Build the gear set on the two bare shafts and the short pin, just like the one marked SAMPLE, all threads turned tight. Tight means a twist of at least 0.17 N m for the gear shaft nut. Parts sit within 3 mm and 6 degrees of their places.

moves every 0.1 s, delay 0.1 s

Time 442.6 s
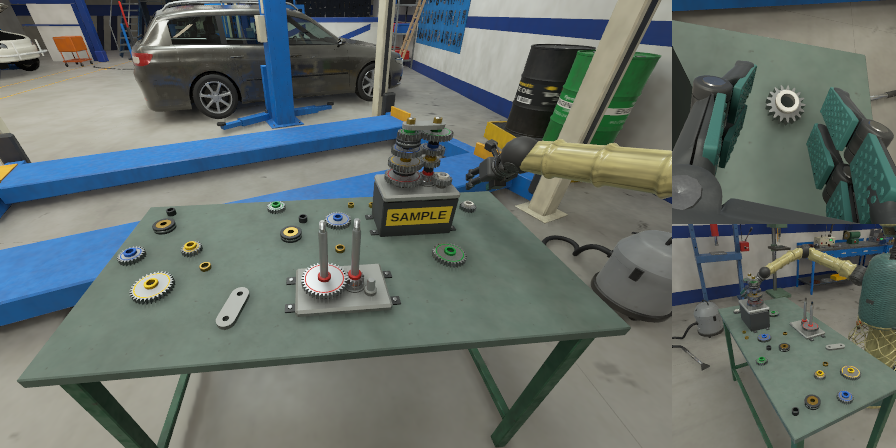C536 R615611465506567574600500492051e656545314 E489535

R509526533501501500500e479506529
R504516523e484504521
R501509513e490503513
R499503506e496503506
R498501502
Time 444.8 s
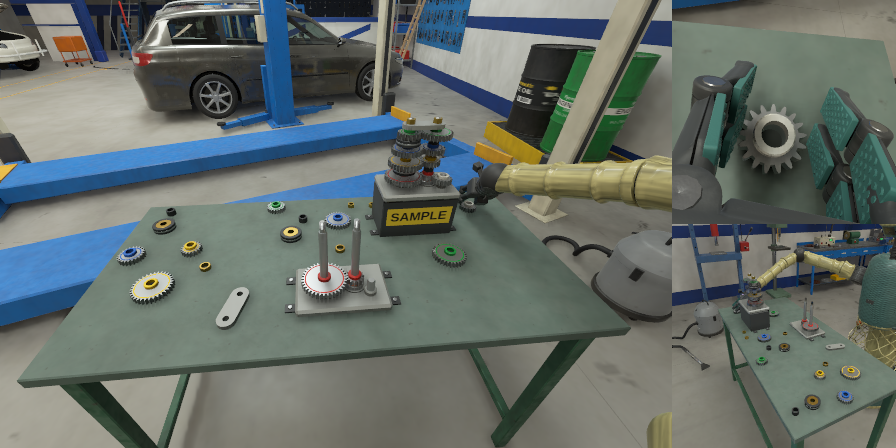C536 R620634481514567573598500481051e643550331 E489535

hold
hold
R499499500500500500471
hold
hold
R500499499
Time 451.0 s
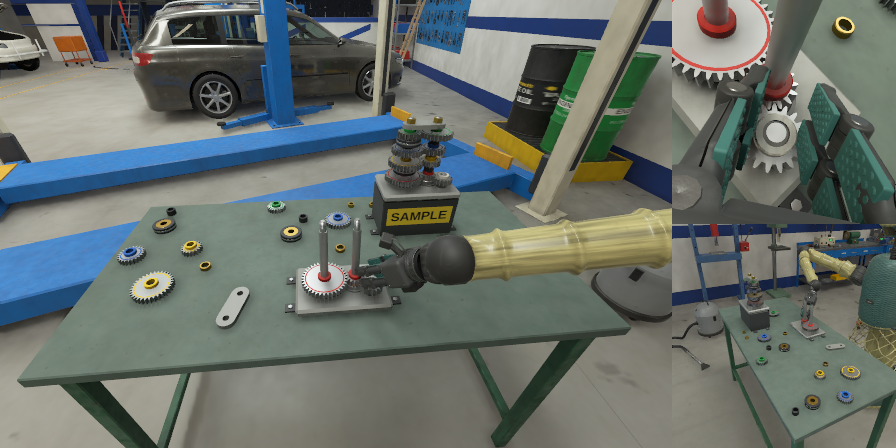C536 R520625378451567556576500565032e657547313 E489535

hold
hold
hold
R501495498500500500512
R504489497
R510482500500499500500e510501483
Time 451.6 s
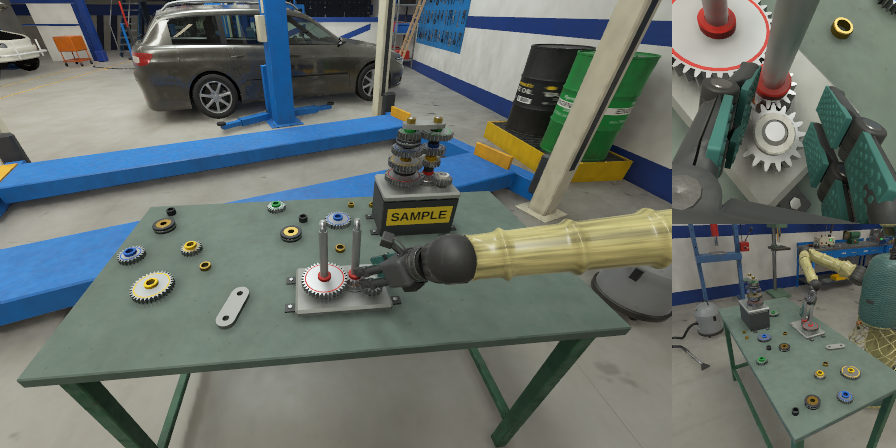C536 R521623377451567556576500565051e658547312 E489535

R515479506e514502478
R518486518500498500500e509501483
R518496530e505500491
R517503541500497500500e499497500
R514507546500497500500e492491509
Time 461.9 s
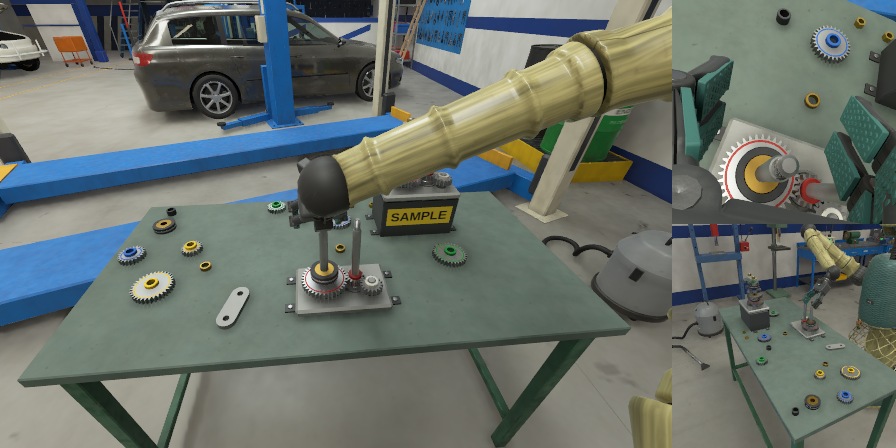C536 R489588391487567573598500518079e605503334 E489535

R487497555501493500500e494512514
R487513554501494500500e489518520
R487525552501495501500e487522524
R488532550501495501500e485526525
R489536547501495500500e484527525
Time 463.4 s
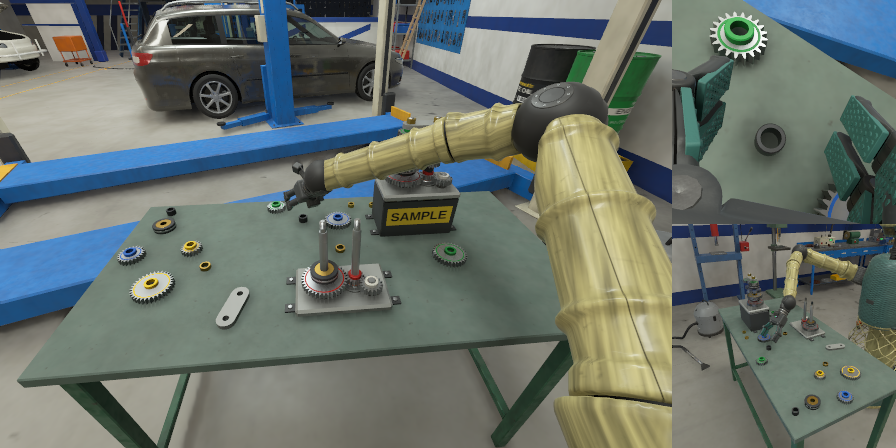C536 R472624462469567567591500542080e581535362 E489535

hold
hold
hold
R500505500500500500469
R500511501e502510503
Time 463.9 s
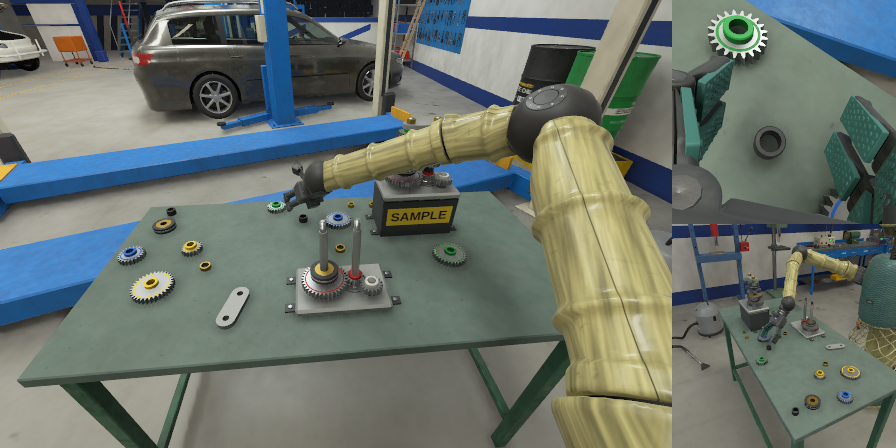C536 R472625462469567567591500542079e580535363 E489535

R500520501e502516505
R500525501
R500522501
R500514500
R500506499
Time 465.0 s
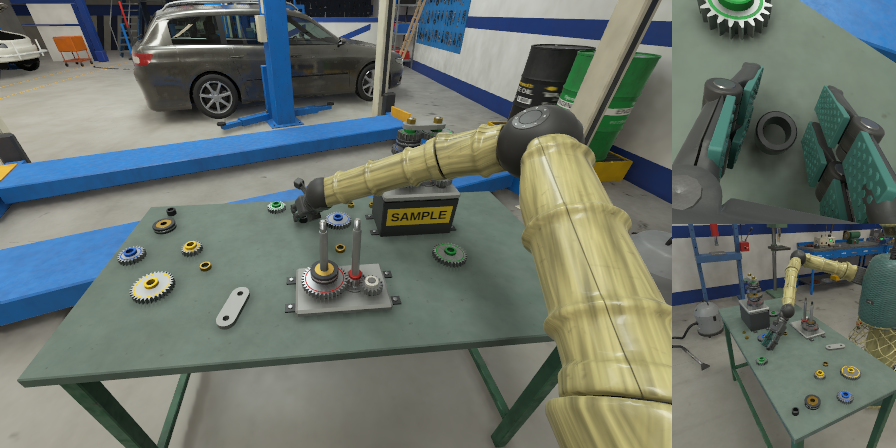C536 R472637463469567567591500542032e579543366 E489535

R499499499
R499494499
R500487499
R501476497e506486494
R503467493500501500500e509480491
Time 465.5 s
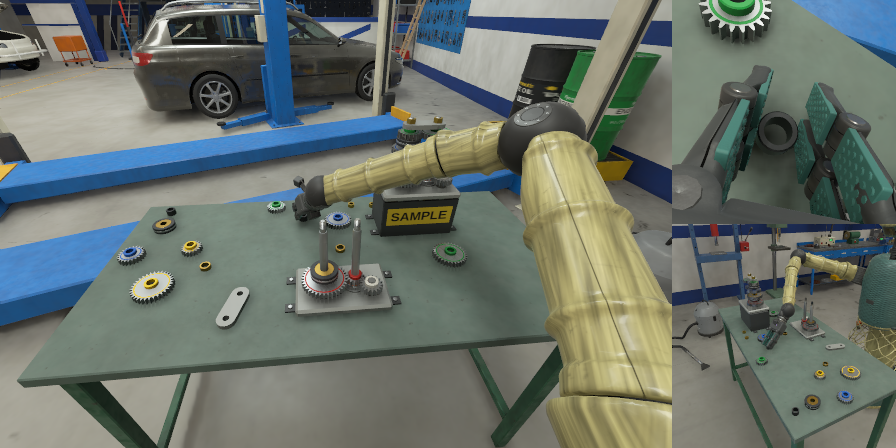C536 R472634462469567567591500542029e579541365 E489535

R508465484500502500500e515477488
R512467474500503500500e520476485
R517470465500504500500e526477483
R521471458500506499500e529476480
R523471454500506499500e530476478
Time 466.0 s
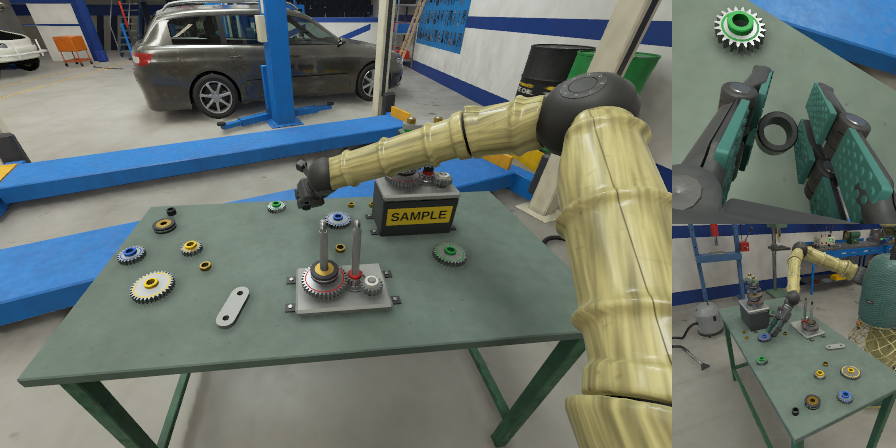C536 R478617452471567569593500538029e589530358 E489535

R523470452499506499500e529476476
R523470452499506500500e528476475
R523470452499507500500e526477474
R523470452499507499500e525478473
R523470452499507499500e525479472
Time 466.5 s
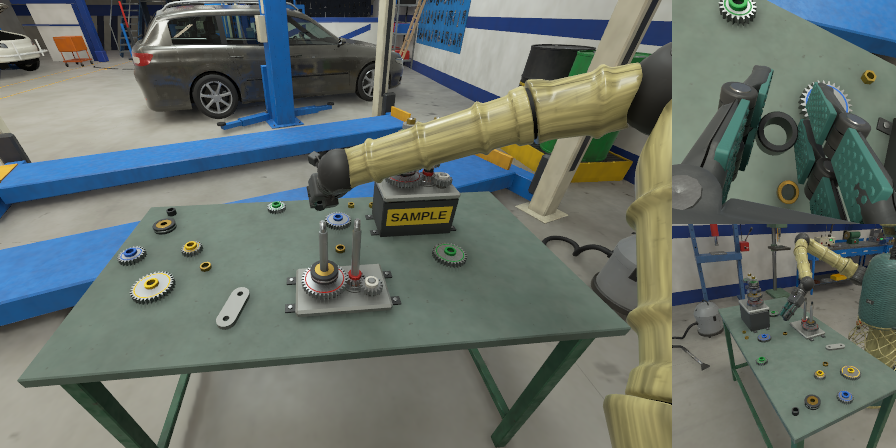C536 R490601426479566572596501527029e605518345 E489535

R523470452499506499500e524480471
R524471452499506499500e524481470
R524473451499507500500e523483469
R523475452500507500500e521485470
R520480458500506499500e518489475
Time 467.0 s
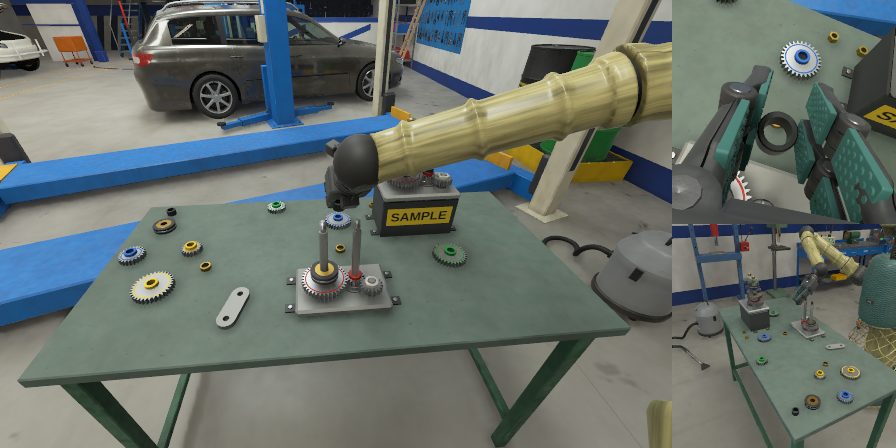C536 R503585400487567573599501516029e619508329 E489535

R516487466499505499500e513492481
R511494477
R507497486499502499500
R503500493
R500500498500501500500
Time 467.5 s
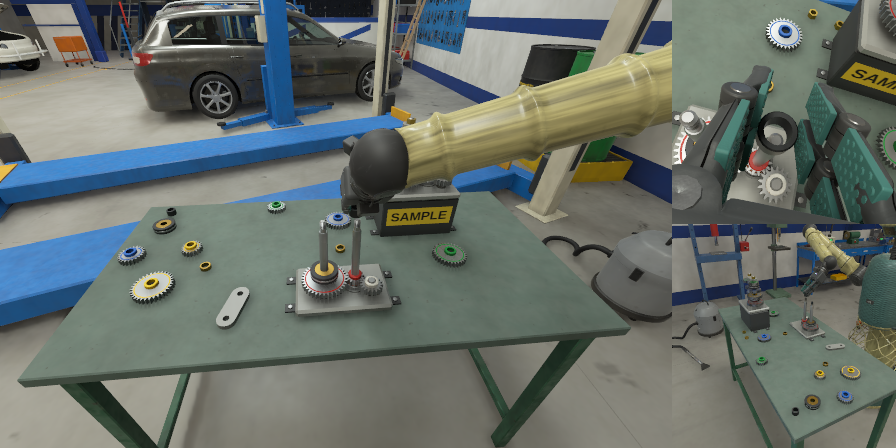C536 R510579384493567574600500509029e626504319 E489535

hold
hold
R501503502
R501508504
R501512504
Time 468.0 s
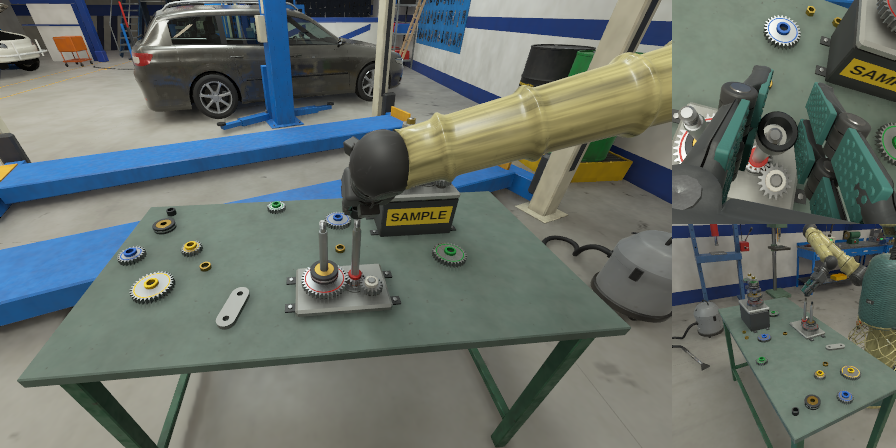C536 R511579383494567574600500508029e626504319 E489535

R500515502e499508508
R500517500
R500519499
R500525499
R499532499e495513516
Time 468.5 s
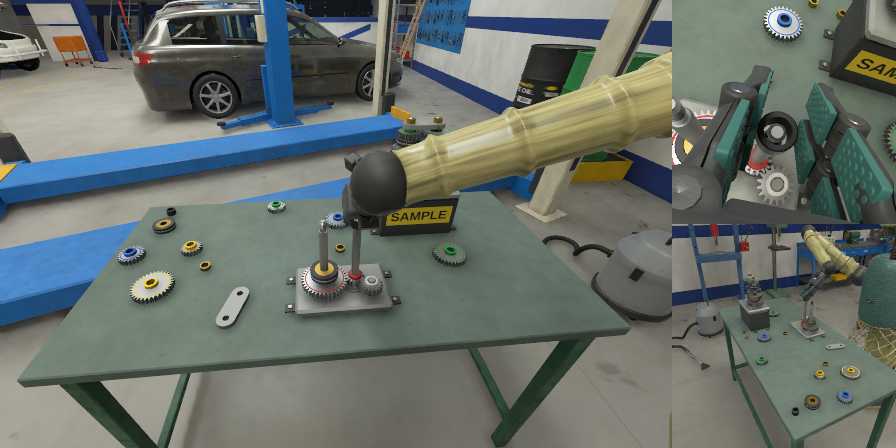C536 R511588385494567574600500508029e625507323 E489535

R499538500e493517520
R500541500e492517521
R500541499e492518521
R500539499e492519520
R500535499e493518517
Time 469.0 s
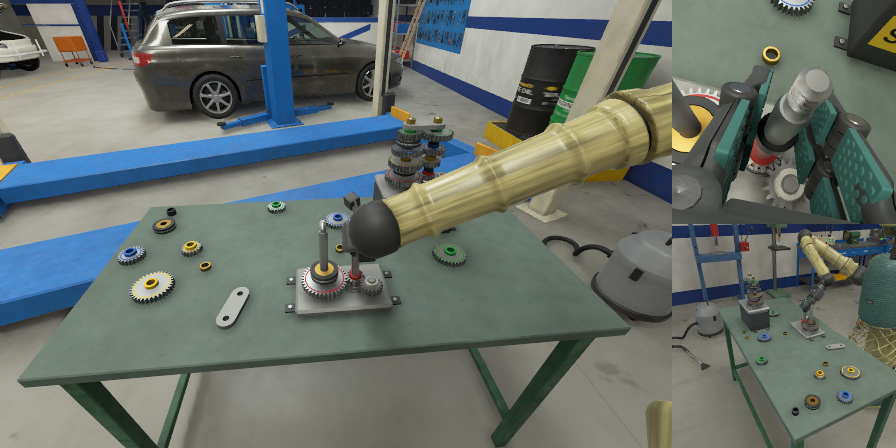C536 R511608385494567574600500508029e621516333 E489535

R500527499e494515513
R500518499
R499511500
R500506500
R500501499
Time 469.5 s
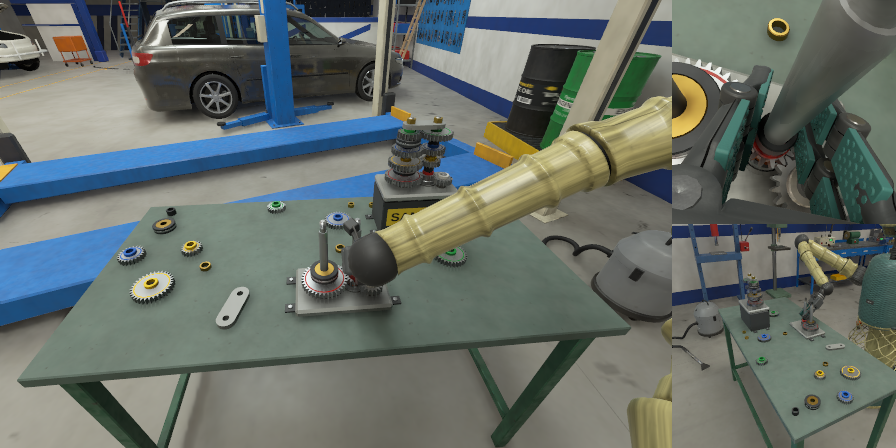C536 R511621385494567574600500508029e618522340 E489535

hold
hold
R500500500500500500512
hold
hold
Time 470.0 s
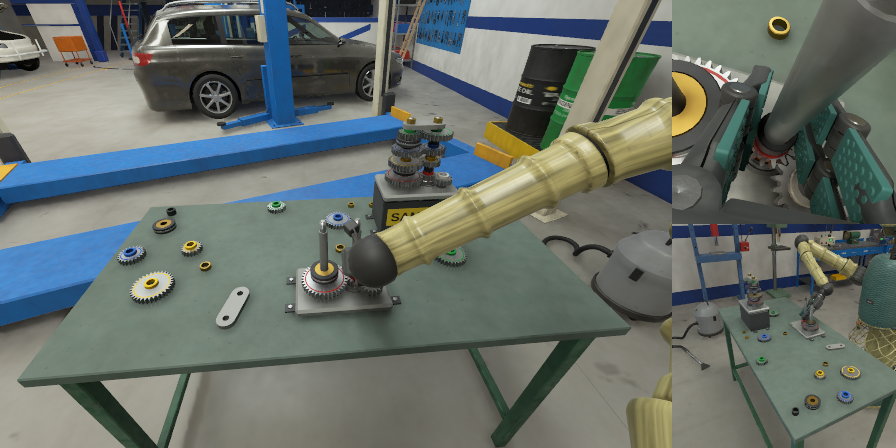C536 R511622384494567574600500508031e618523340 E489535

hold
hold
hold
R499494499500500500510
R499487498
R500474497e507487487
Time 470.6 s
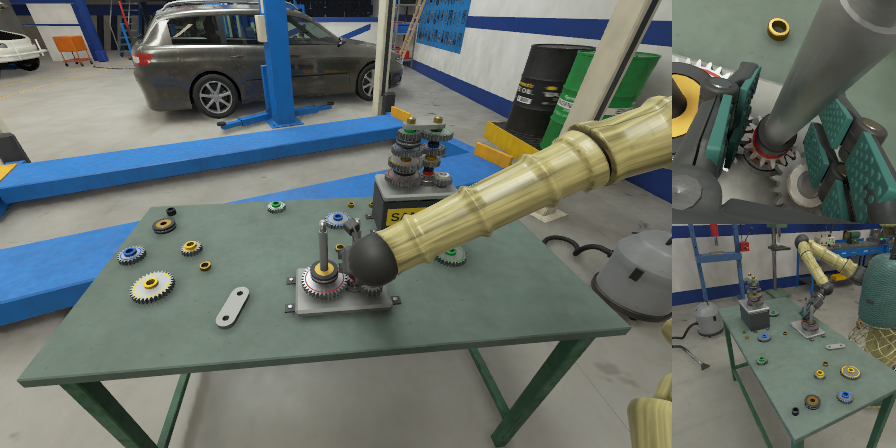C536 R511620384494567574600500508051e618522339 E489535

R500463496e510482481
R500452495e512476475
R500445494e512475471
R500443494e512476470
R499444495e509477471
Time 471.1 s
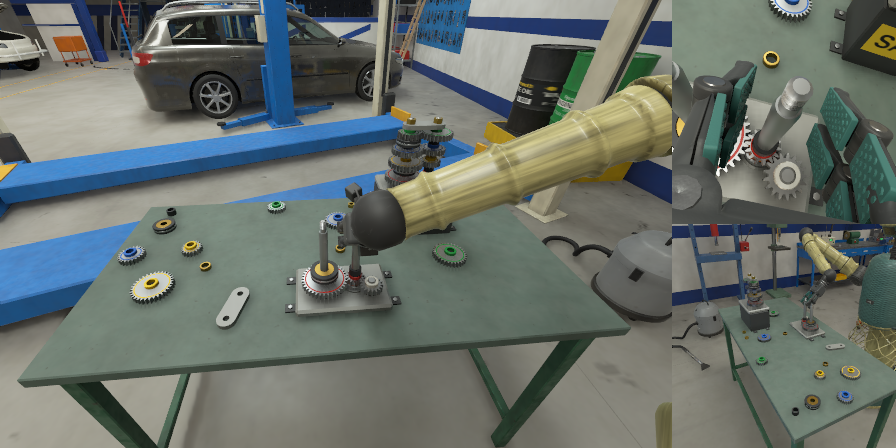C536 R511597382493567574600501508051e624512328 E489535

R493446498e501477477
R485450501e491476485
R474457507500501499500e477475496
R465467512500502499500e464475505
R457481516500502500500e454478514
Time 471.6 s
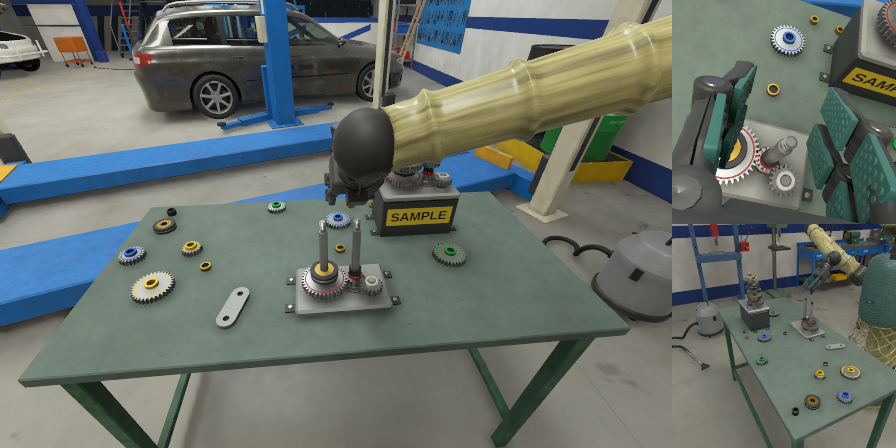C536 R503570383495567574600500507051e622499318 E489535

R453494517500502500500e448483521
R452507518501502500500e446490525
R453515517501502500500e446496526
R455521516e447501526
R456524516500501501500e448504525
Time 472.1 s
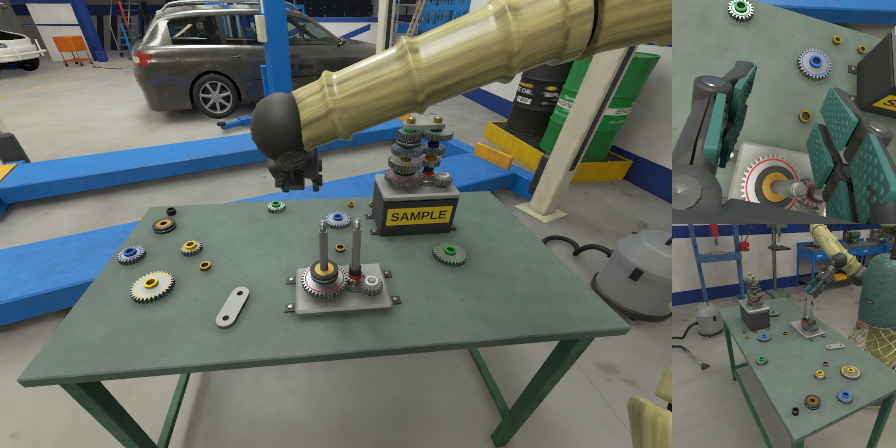C536 R479571392498567574600499503051e594491329 E489535

R454528517500502501500e446508525
R451531518e442513526
R449532518501501500500e442517525
R448533519501502500500e440520523
R448533519501502501500e441523520
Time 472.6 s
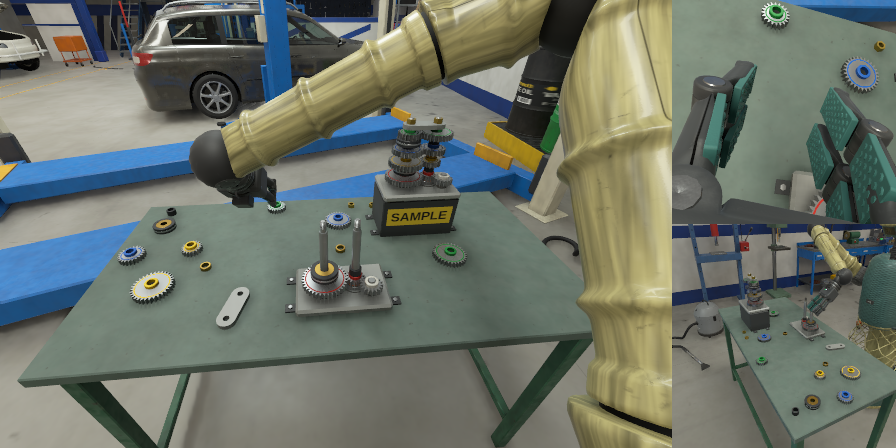C536 R453586401501567574600499500051e563496343 E489535

R448533519501502501500e443526518
R449533519e444528515
R448533519501501500500e444531513
R448533519501502500500e444534510
R448533519e446536508
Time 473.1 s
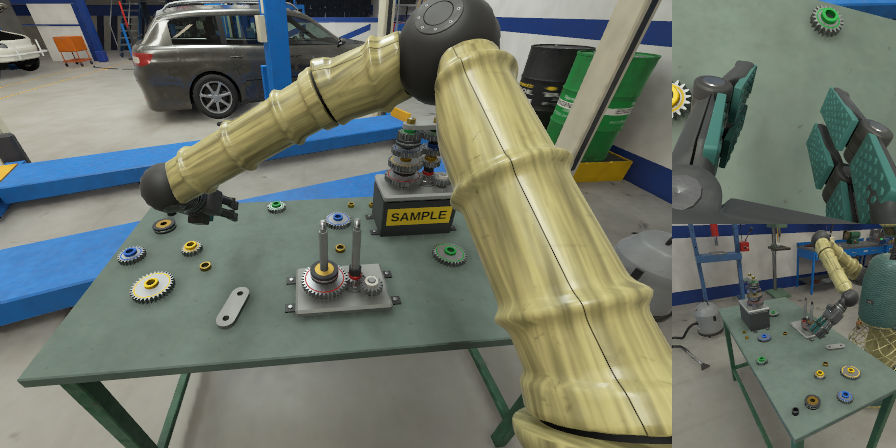C536 R424604412504567574600499495051e531510352 E489535

R449533519500501501500e448538505
R451531518501502501500e450539502
R457528516e456536500
R465522513e465529498
R477515509501500501500e476521498
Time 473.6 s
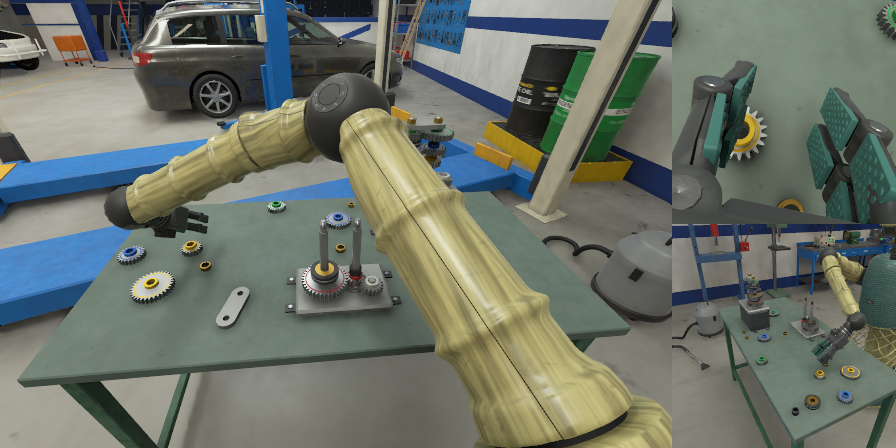C536 R399620422507567574600499492051e503530354 E489535

R486509506e486514499
R494504503e494507500
hold
R501500500500500500500
hold
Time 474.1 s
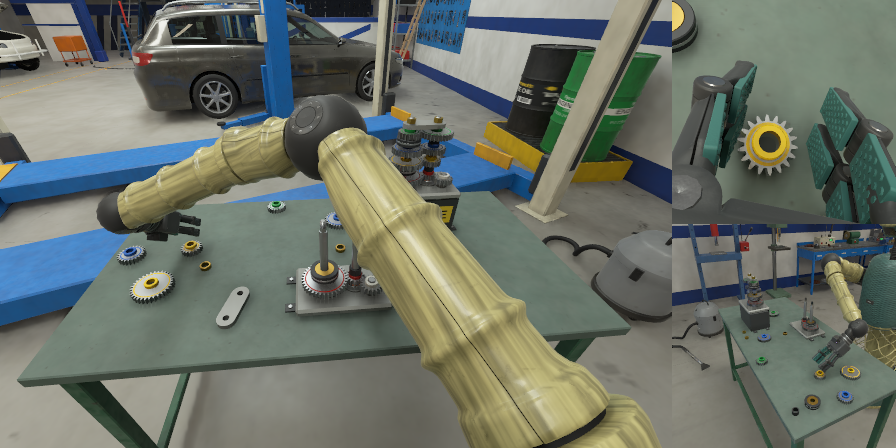C536 R393623424506567574600500492051e496537353 E489535

hold
hold
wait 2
R501500501
hold
hold
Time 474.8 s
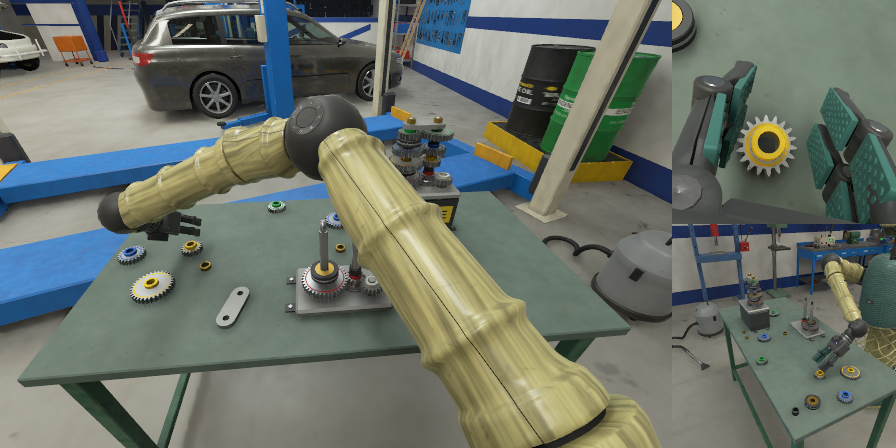C536 R393623424506567574600500491051e496537353 E489535

hold
R500504499
R500509499
R500516500
R500521500e497512503
R500518499e498511503
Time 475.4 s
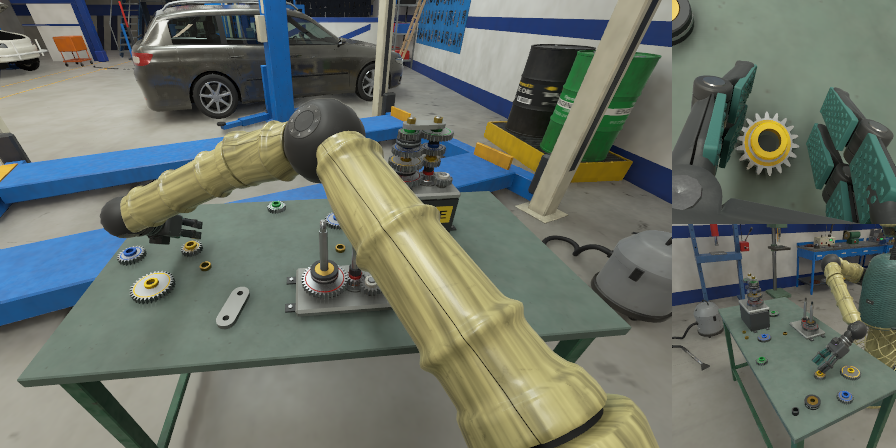C536 R393627424506567574600500491051e495539353 E489535

R500512500e498508502
R499505500
R499502499
hold
hold
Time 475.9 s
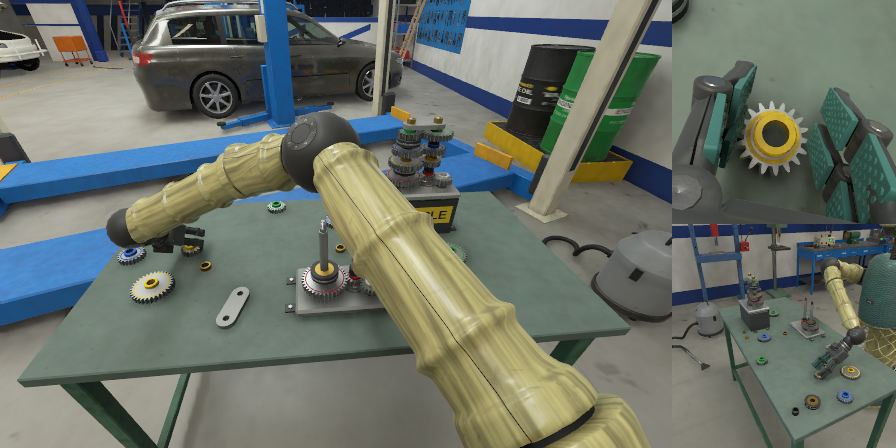C536 R393633424506567574600500491051e494543354 E489535

R500499500500500500471
hold
hold
hold
R500499500
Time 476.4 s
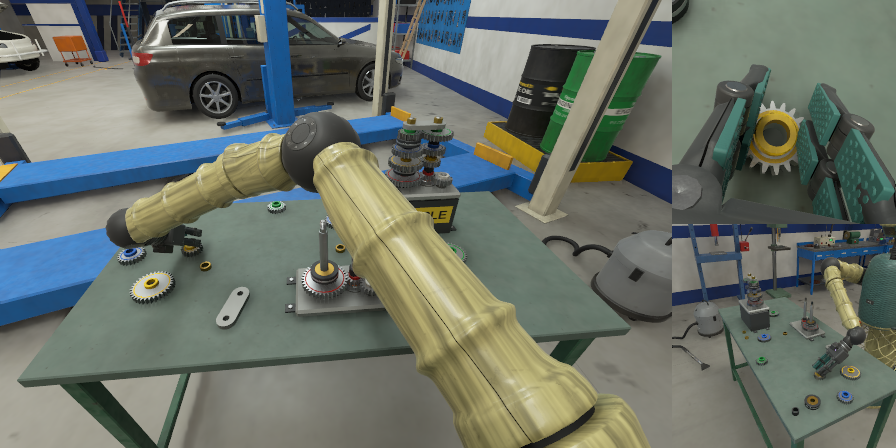C536 R393633424506567574600500491032e494542354 E489535

R500494500
R501487500
R506476498e511485500
R513469495500499500500e518476500
R524468492e527470501
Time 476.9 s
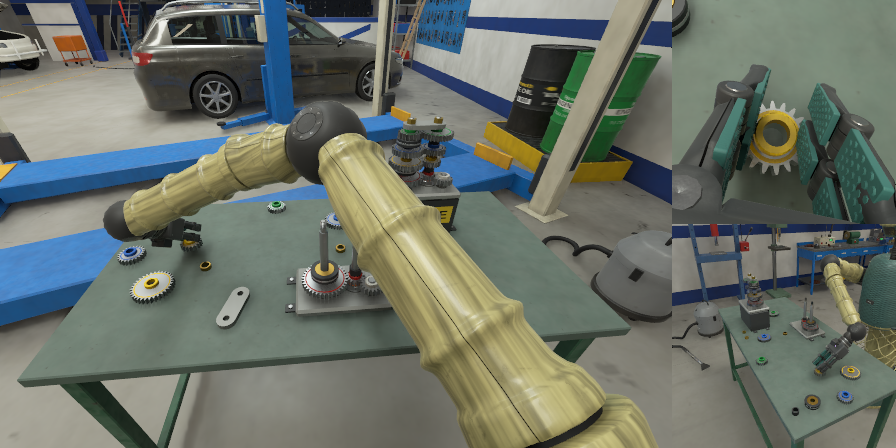C536 R395626423506567574600500492032e496539354 E489535

R534472488500499500500e535468502
R544472486500498500500e544464501
R550468484e551461499
R553465482499498500500e554461496
R553466482499498499500e555464493
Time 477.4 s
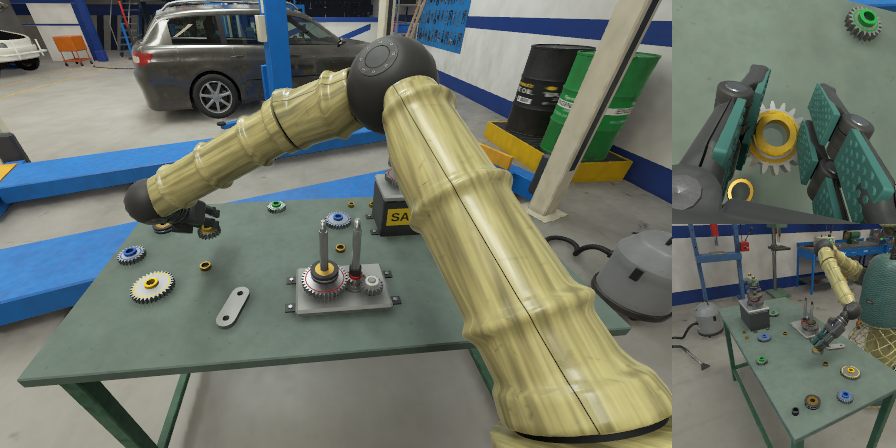C536 R416610416503566575600501495032e517520354 E489535

R554467482e556467491
R554467482500499500500e558470489
R553466482500498500500e559471486
R553467482499498499500e559474483
R554467483499498499500e560477480
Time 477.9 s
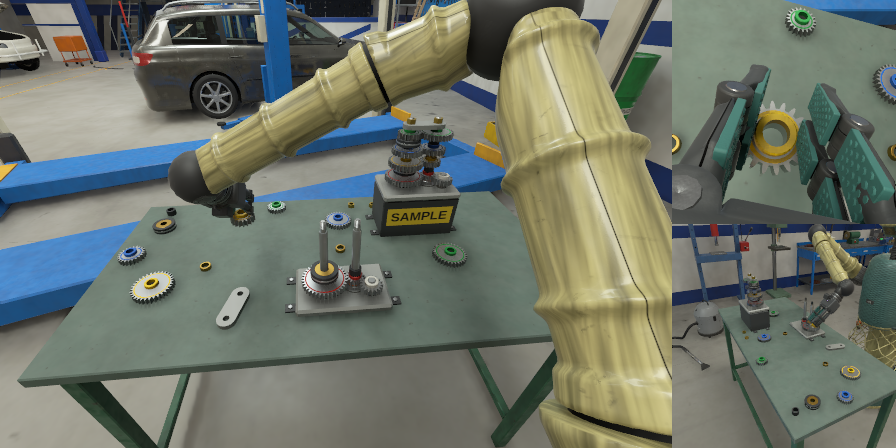C536 R445593406500566575600501500032e548503349 E489535

R554468482e561481477
R556470481500499500500e563485476
R557474481500498500500e564489474
R559479481500498499500e566494473
R560485480499498499500e566501472
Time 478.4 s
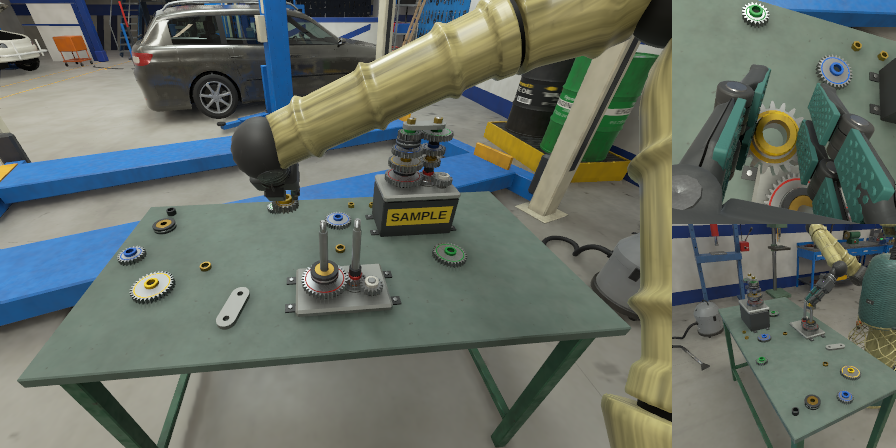C536 R474577396496566575600501504032e582493336 E489535

R560491480499498500500e567507471
R558497480500498500500e565513472
R551501483e556516475
R541503486499499499500e545516479
R528504490
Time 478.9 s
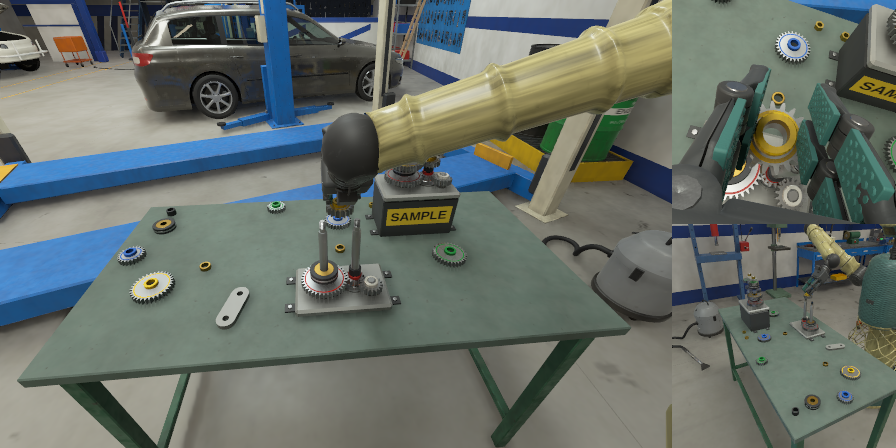C536 R504575385494567574600500508032e617498321 E489535

R517503494
R508501498500500500500
hold
hold
hold
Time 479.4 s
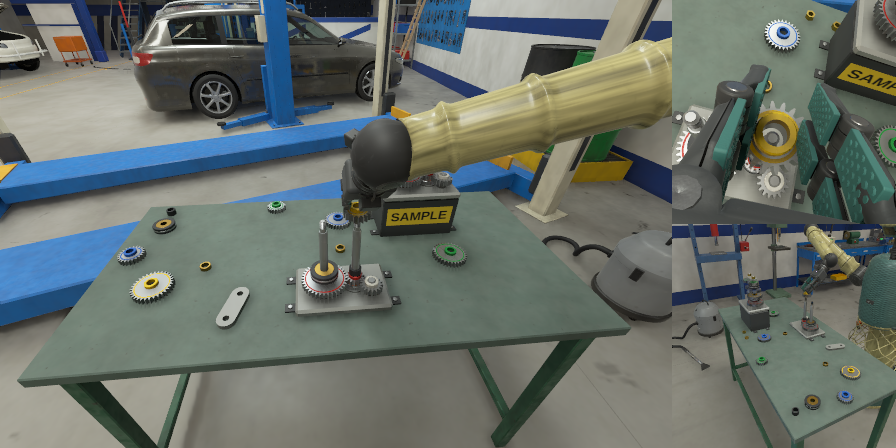C536 R511576383493567574600500509032e627502316 E489535

hold
hold
R499499499
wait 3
R500504502
R501508504
R501513503
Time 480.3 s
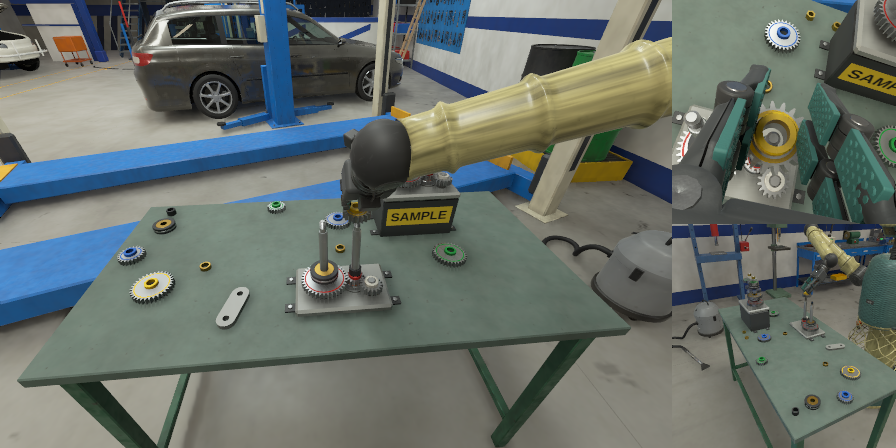C536 R511576383493567574600500509032e626502317 E489535

R501516500e499507508
R500518499e498508510
R500521500e497508510
R500528500e495510513
R500536499e493513517
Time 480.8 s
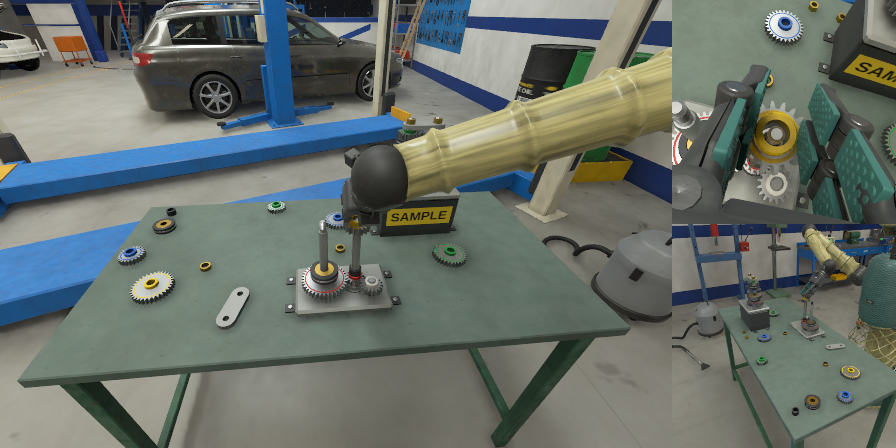C536 R511586384493567574600500509032e626506321 E489535

R500541499e491516521
R500542499e491518522
R499537499e492517520
R500530499e493515515
R500521499e495510510
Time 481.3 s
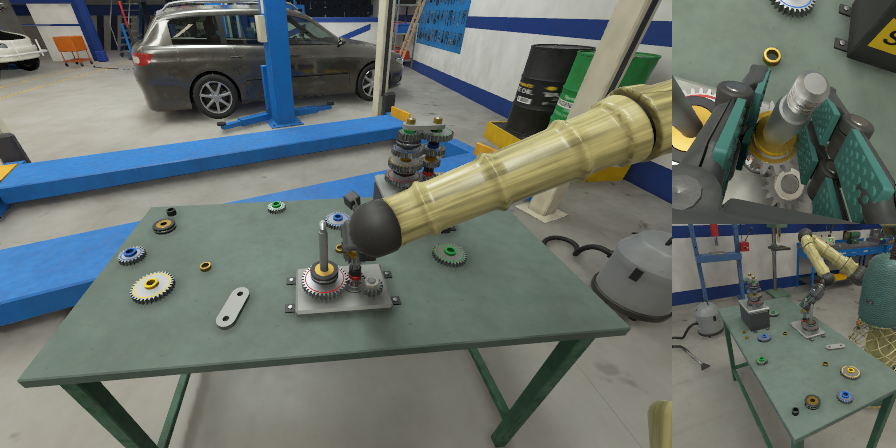C536 R511607384493567574600500509032e621514332 E489535

R500512499e497507506
R499504499
R500501499
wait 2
R500499500
hold
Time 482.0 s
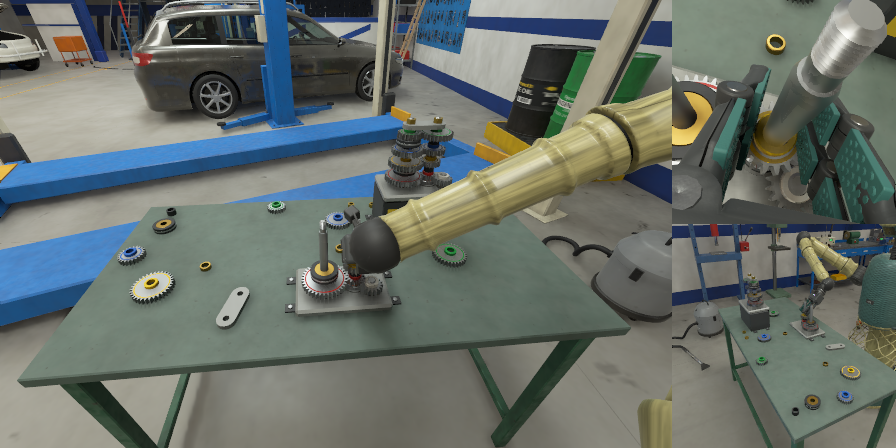C536 R511613384493567574600500509032e620517335 E489535

hold
hold
R499500500500500500512
hold
hold
hold
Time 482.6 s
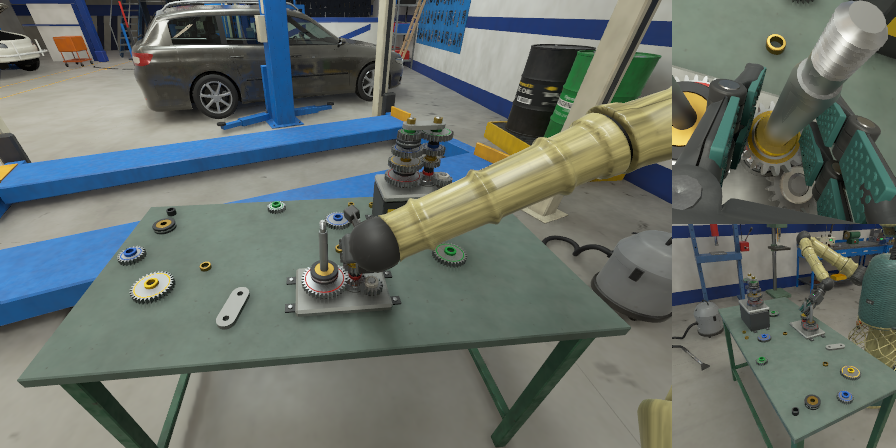C536 R511613384493567574600500509045e620517335 E489535

hold
hold
R500495498500500500507
R500488497
R500476496
R500464496e508484481
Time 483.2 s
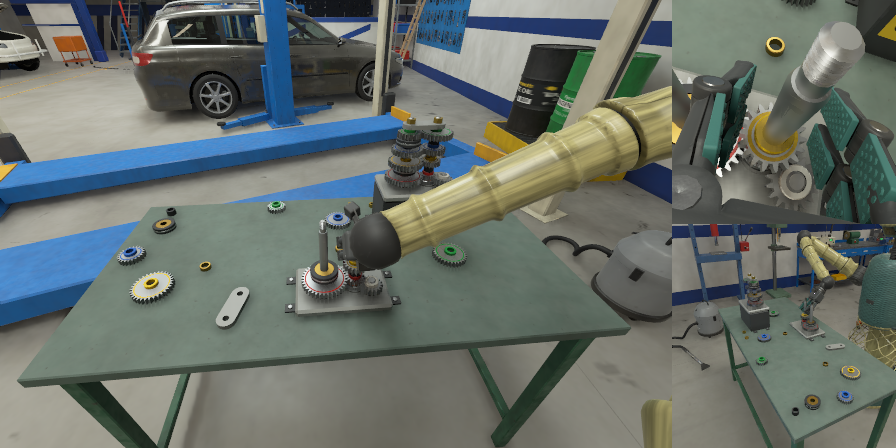C536 R511610384493567574600500509051e621516334 E489535

R500454494e510481476
R500449493e510479473
R498450494e507480475
R494456495e501481480
R483466497e486480492
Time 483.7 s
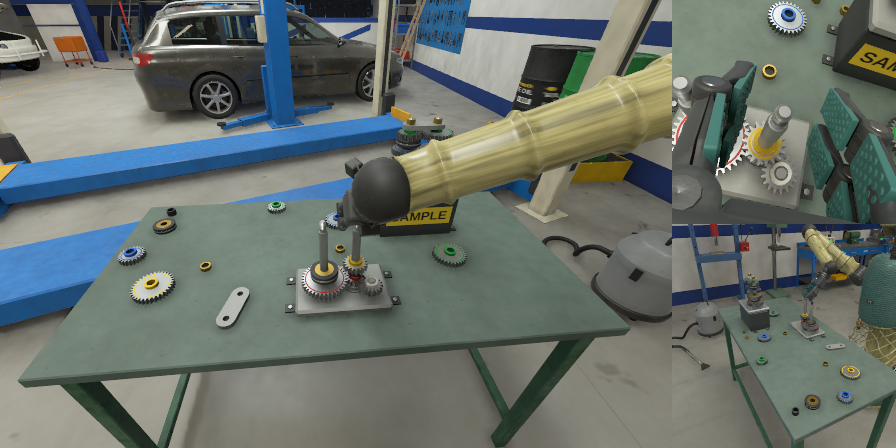C536 R511585381493567574600501509051e626506321 E489535

R470477499e471478503
R458488501e457478513
R451497502e448481520
R445503502e440483523
R440506503e434487524
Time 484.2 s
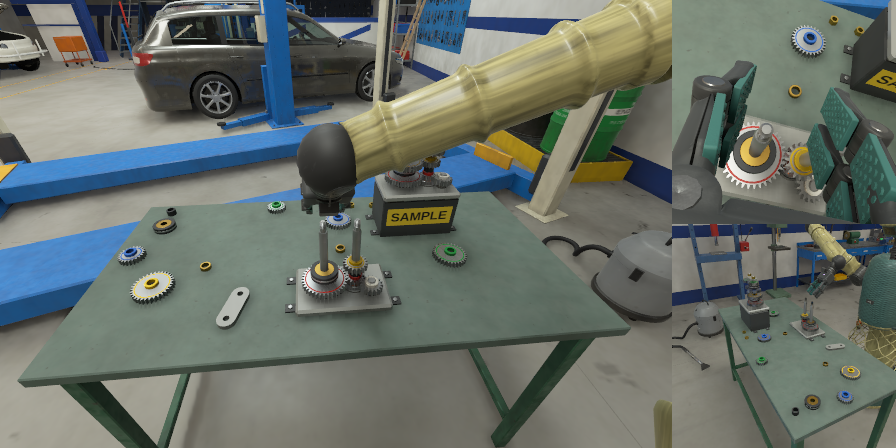C536 R491577380493567574600500509051e609494324 E489535

R438511503e432492524
R439516502e433498523
R441520502e434504522
R442523502e435508521
R443526502e436512519
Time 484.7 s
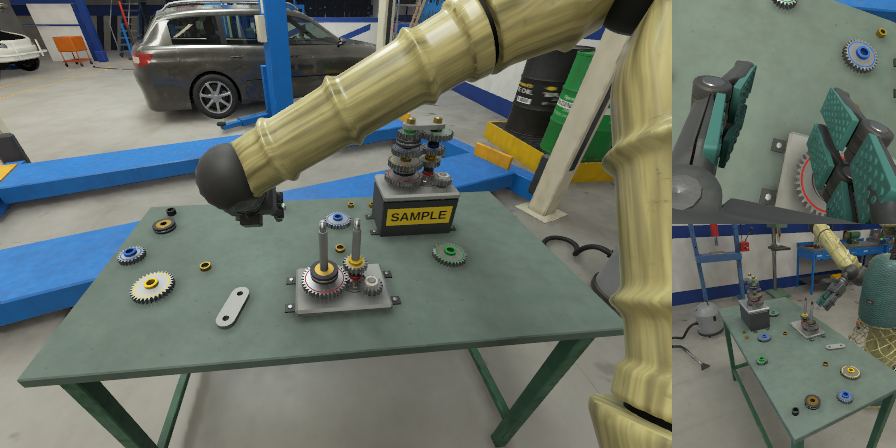C536 R458584382494567574600500508051e572491336 E489535

R444528502e438516517
R444529503e439519515
R444529503e441521512
R444529502e442524510
R445529502e443526508
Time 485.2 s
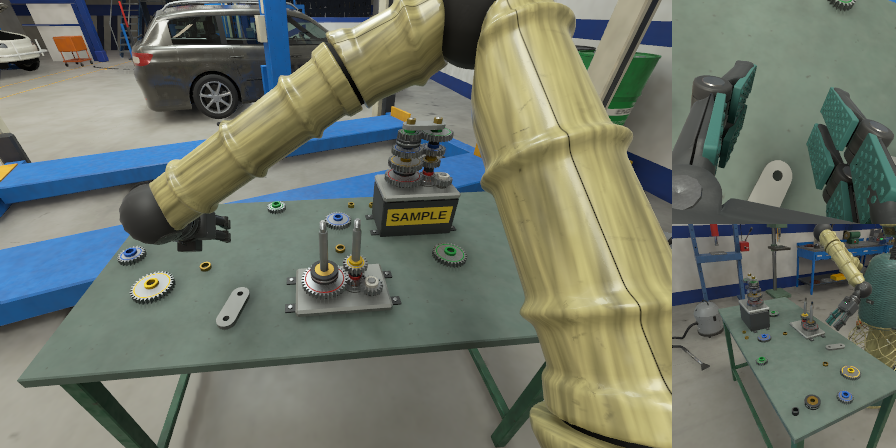C536 R428600384494567574600500509051e538499345 E489535

R445529503e445528505
R445529503e446530503
R446529503e448531501
R448527503e450531498
R455524503e458529497
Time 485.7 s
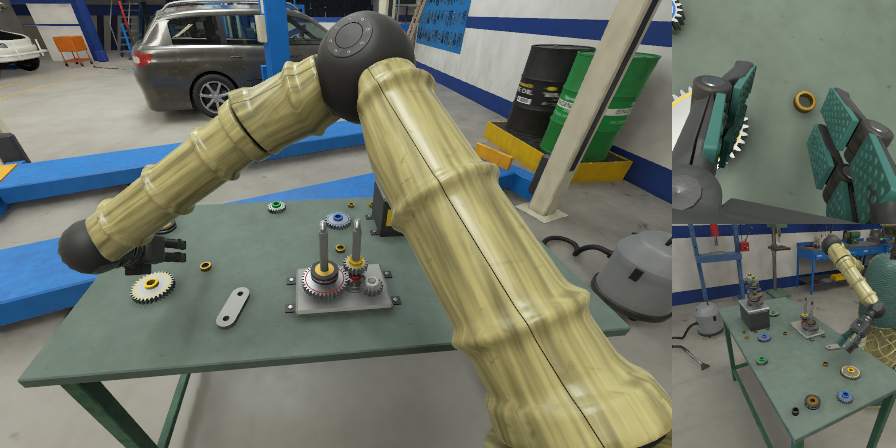C536 R398616385494567574600500508051e507515347 E489535

R463519502e467524496
R475512502e478517497
R486507502e488511499
R495503502
R499501501
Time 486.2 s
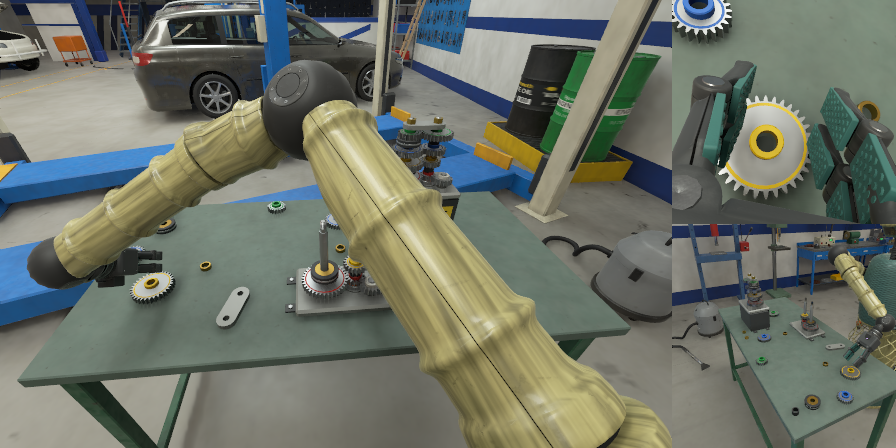C536 R383623386494567574600500509051e491526345 E489535

hold
R500499500
R500500500
R500504500
R500509500
R500517501
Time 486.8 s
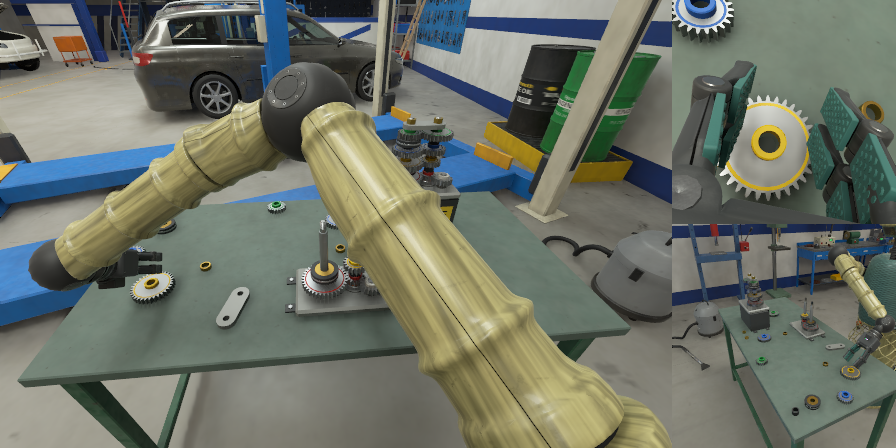C536 R383625386493567574600500509051e491526345 E489535

R500522501e494513503
R500519500e496513504
R500512500
hold
R500501499
